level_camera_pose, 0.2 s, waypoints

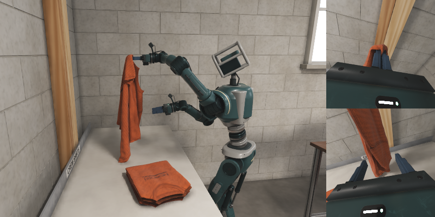R -64 391 1572, -98 17 -6, -6 1 100, 79. L -208 32 1524, -99 2 -10, -10 -1 99, 3. Base. Camera 1527, 0 23 97, 100 0 0
R484598643402517494494501600079 L448508631401502490490499599003 B500500500

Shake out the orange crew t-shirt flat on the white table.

R482599635402517495495501600076 L448508631401502490490499599000
